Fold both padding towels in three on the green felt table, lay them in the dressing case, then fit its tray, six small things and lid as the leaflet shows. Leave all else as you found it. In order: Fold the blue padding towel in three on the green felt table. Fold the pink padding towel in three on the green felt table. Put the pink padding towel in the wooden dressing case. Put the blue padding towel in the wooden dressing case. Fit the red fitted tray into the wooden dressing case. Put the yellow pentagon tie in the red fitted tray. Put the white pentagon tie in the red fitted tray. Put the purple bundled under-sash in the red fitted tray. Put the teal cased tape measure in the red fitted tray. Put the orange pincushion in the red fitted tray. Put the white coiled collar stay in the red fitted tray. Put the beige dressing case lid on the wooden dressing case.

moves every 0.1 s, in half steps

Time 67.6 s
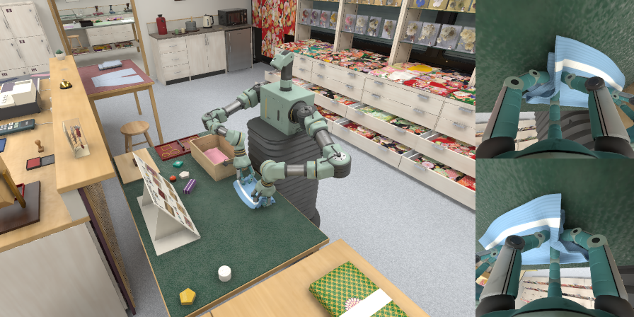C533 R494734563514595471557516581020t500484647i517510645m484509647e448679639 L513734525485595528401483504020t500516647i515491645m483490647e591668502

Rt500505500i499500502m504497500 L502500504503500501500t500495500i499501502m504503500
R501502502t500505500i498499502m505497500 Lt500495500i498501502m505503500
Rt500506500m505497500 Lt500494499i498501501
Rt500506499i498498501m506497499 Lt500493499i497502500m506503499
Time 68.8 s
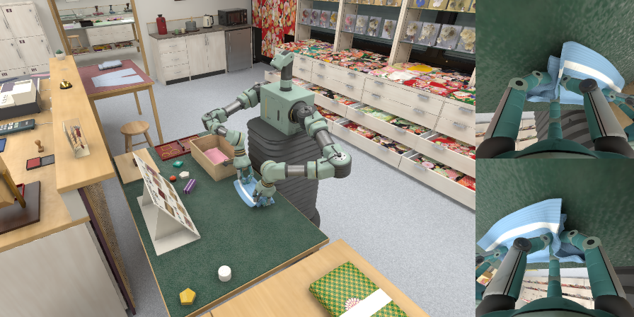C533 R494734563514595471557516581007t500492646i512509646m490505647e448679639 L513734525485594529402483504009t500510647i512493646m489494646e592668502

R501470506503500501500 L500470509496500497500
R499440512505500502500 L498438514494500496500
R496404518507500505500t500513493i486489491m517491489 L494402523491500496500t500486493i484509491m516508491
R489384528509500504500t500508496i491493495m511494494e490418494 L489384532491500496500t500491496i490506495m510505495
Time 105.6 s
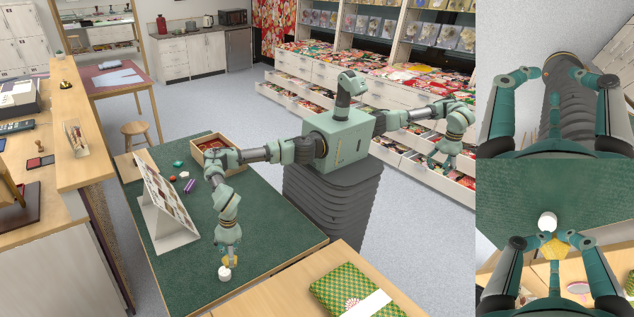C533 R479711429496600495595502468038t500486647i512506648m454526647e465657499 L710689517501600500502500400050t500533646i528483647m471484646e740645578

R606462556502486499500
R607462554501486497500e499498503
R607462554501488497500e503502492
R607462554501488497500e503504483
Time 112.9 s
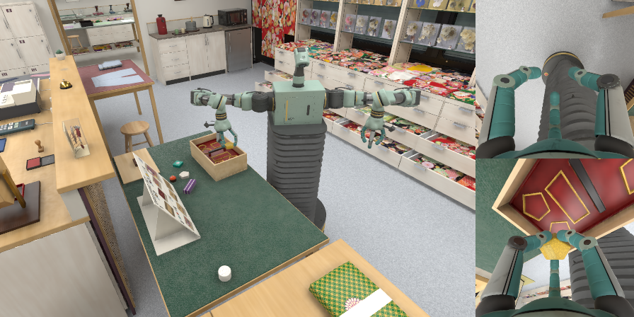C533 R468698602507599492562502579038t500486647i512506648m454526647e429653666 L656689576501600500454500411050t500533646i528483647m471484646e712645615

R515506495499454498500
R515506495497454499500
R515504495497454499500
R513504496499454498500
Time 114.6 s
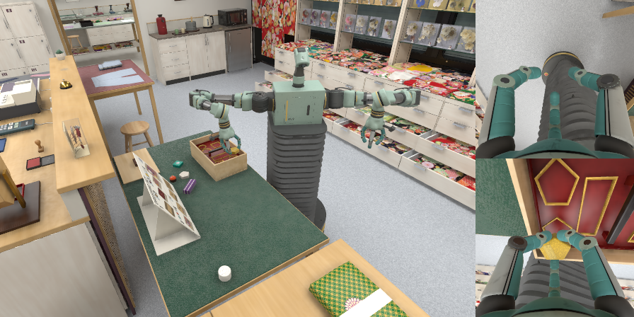C533 R474708599513599497499503600038t500486647i512506648m454526647e428652659 L656689576501600500454500411050t500533646i528483647m471484646e712646615

R499552503
R501542502
R501530502
R502516504t500501499i497500498m501500499
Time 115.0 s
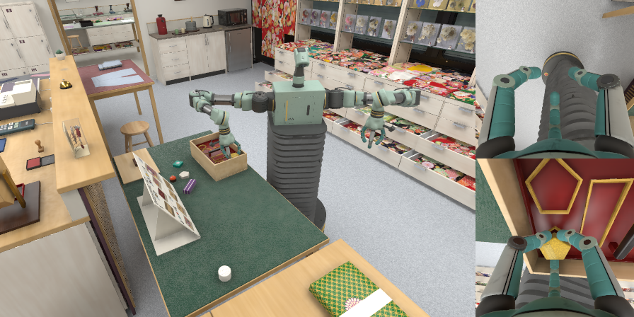C533 R474716599513599497499503600038t500485647i512505648m454526647e428653659 L656689576501600500454500411050t500533646i528483647m471484646e712646615

R502506504t500502499i497502498
Rt500503498
Rt500504498m502499500
Rt500505498
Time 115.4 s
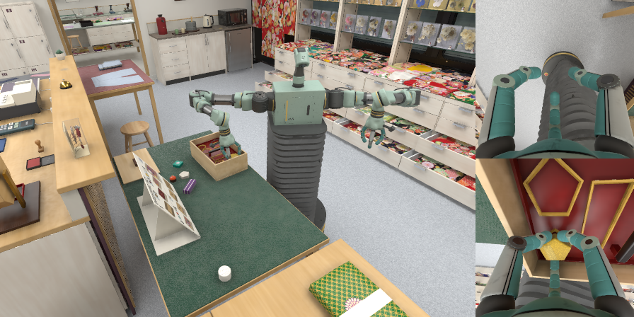C533 R474718599513599497499503600039t500486646i512507647m452527646e428653659 L656689576501600500454500411050t500533646i528483647m471484646e712646615

Rt500499499i504504499m498501500
Rt500494499m497502499
Rt500493499i505503499m496502499
Rt500493501i505502501
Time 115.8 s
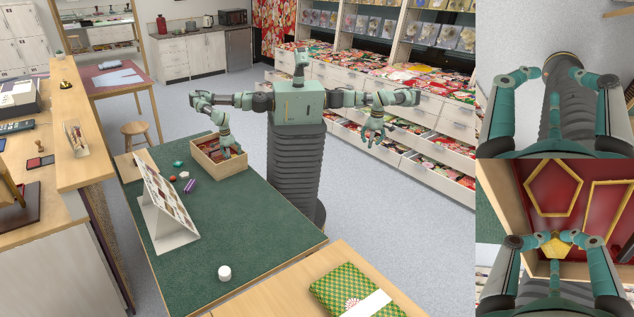C533 R474718599513599497499503600046t500482645i515510646m451528646e428653659 L656689576501600500454500411050t500533646i528483647m471484646e712646615

Rt500499501i502500501
Rm498501500
Rt500503500i499499500m499501501
Rt500502500i499499500m501500501
Rm503499502
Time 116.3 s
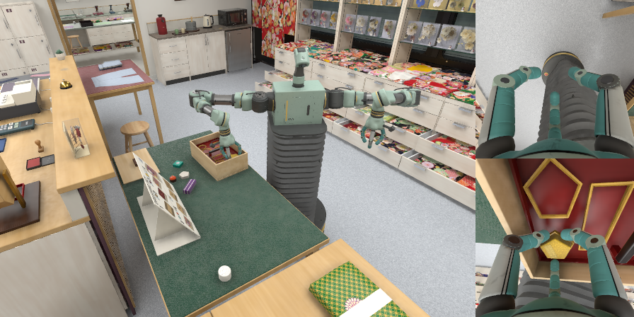C533 R474718599513599497499503600048t500482646i517510647m450529647e428653659 L656689576501600500454500411050t500533646i528483647m471484646e712646615

Rm503498501
Rm501499500
Rt500499500m501499499
Rm500499498
hold
Rm500499498
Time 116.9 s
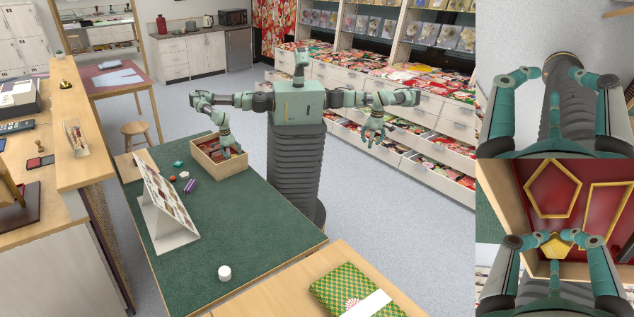C533 R474718599513599497499503600048t500482646i517510647m450528646e428653659 L656689576501600500454500411050t500533646i528483647m471484646e712646615

Rm501500499
R498498501m501500500
R498500501m502500502
Rm505498503
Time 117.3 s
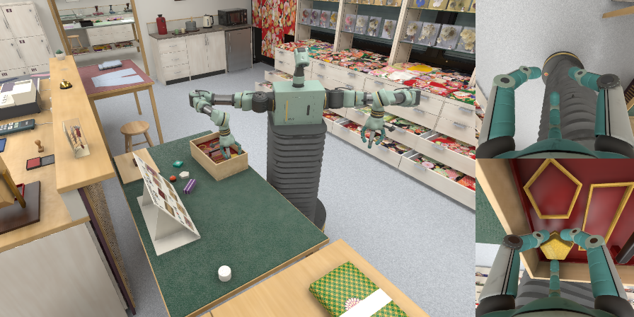C533 R474718599513599497499503600048t500482646i517510647m450529645e428653659 L656689576501600500454500411050t500533646i528483647m471484646e712646615

Rm505498503
hold
hold
Rm503498500
R498484501m502499498
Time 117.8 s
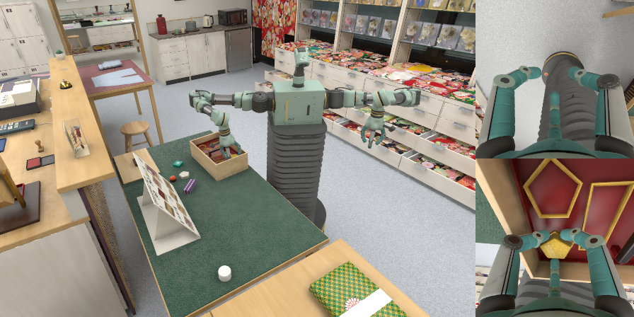C533 R474718599513599497499503600047t500482646i517510647m451528648e428653659 L656689576501600500454500411050t500533646i528483647m471484646e712646615

R498460501m499500498e500504500
R485434496m497501497e500506504
R461418493499500503500
R428428487500500504500i501501500m498501500
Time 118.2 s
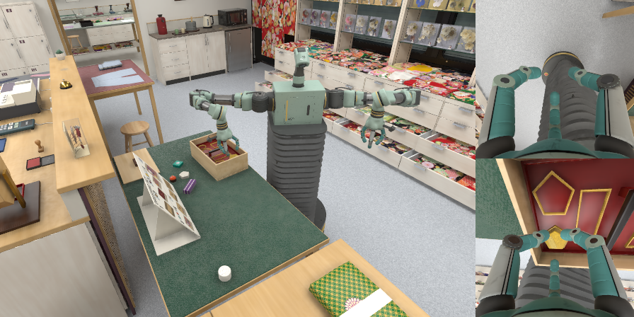C533 R470707598512599497499504600048t500482646i517510647m449529645e428653661 L656689576501600500454500411050t500533646i528483647m471484646e712645615

R402456480501502506500m500500501
R385482475504502507500
R377496472504502507500t500499501m501500501
R375500473502502508500
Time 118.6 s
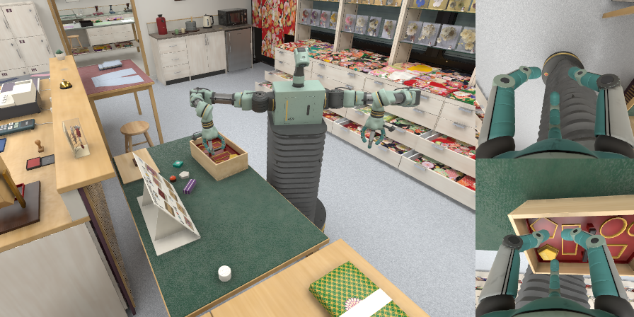C533 R449703593509600498500502600049t500481647i518510647m450529646e429651663 L656689576501600500454500411050t500533646i528483647m471484646e712645615

R377500472500502509500
R377506474501500511500e496504475
R380516475503500510500
R387532476502500508500
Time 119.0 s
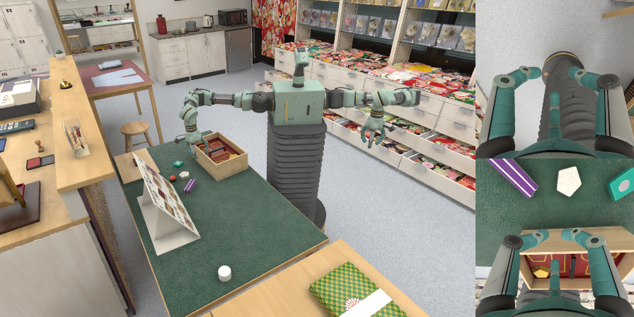C533 R426705588504600500501500600050t500480647i518510647m450529646e428651659 L656689576501600500454500411050t500533646i528483647m471484646e712646615

R396550476502502508500
R417556481
R443552488501500506500
R470534493498500505500
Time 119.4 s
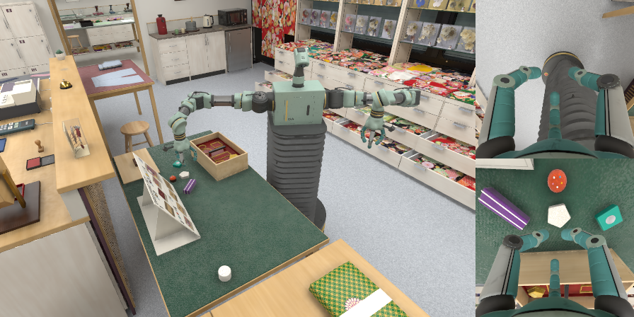C533 R411715585501600501501499600050t500480647i518510647m450529646e428653653 L656689576501600500454500411050t500533646i528483647m471484646e712646615

R488516499
hold
hold
hold
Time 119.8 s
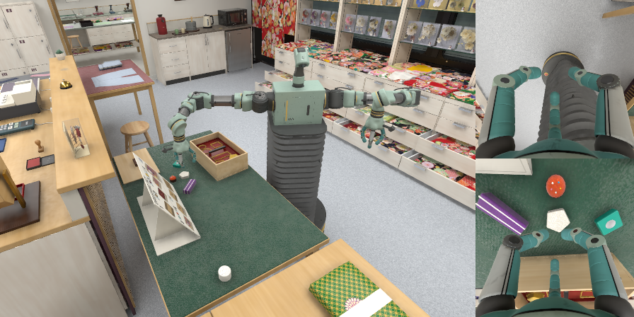C533 R411717584500600500502500600050t500480647i518510647m450529646e428653653 L656689576501600500454500411050t500533646i528483647m471484646e712646615

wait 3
R503496501
hold
hold
Rt500492499i506503499m511493500
Ri506504500
Rt500491499i507504500m511494500
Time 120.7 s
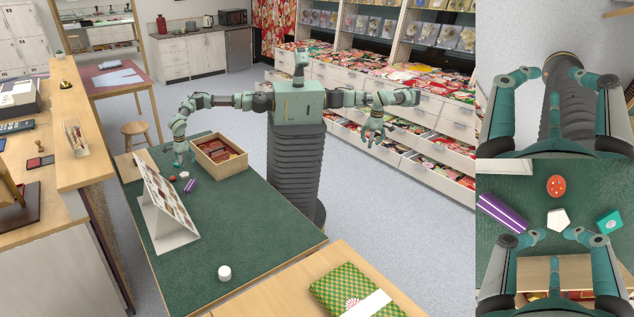C533 R411716584500600500502500600051t500474646i522513646m458524646e428653653 L656689576501600500454500411050t500533646i528483647m471484646e712646615

Rt500491500i508505501m509495500
Ri508505501m508496501
Ri508505500m508495500
Ri508505500m507496500
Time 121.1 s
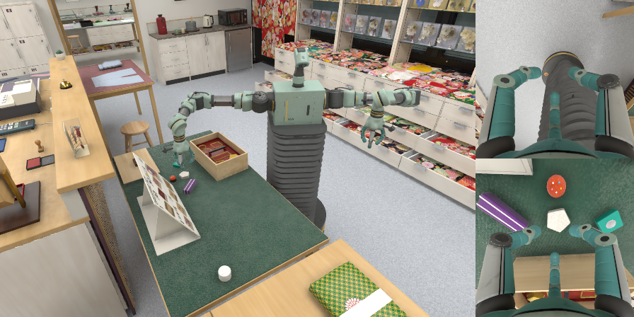C533 R411716584500600500502500600055t500467646i530518647m466520647e428653653 L656689576501600500454500411050t500533646i528483647m471484646e712646615

Ri508504500
Ri509505500
Ri508504500
hold
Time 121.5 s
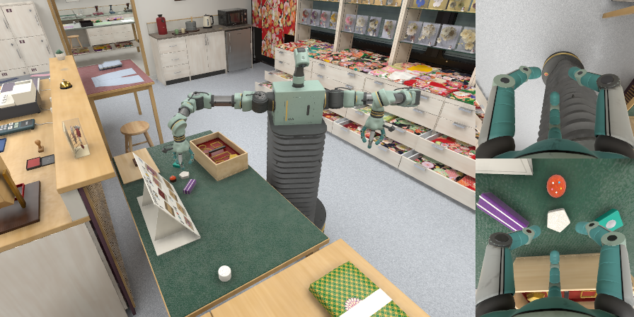C533 R411716584500600500502500600060t500466646i540523647m471517647e428653653 L656689576501600500454500411050t500533646i528483647m471484646e712646615

hold
hold
R504518503
R504542503
R503564501502498499500
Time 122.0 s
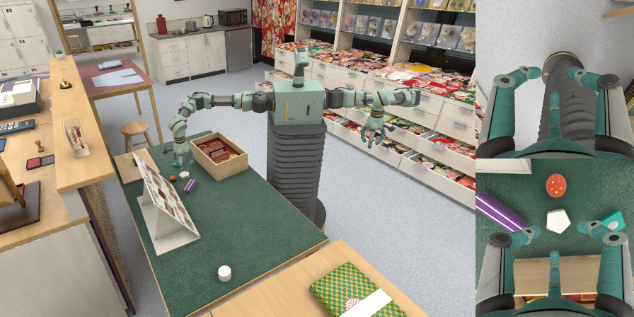C533 R411720584500600500502500600061t500466646i542524647m471517647e428653653 L656689576501600500454500411050t500533646i528483647m471484646e712646615

R503572501
R503564501
R501550502
R501526502
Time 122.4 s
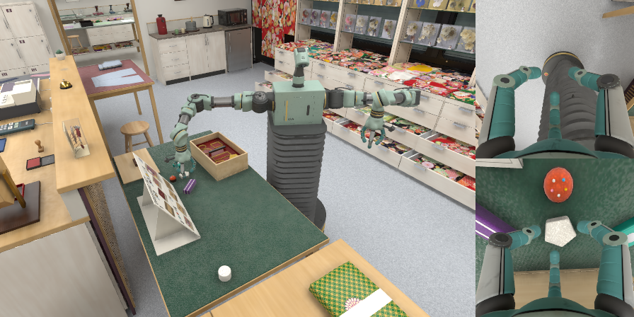C533 R411732584500600501501499600061t500466646i542524647m471517647e427655650 L656689576501600500454500411050t500533646i528483647m471484646e712646615

hold
hold
hold
Rt500507500i492496500m507496500
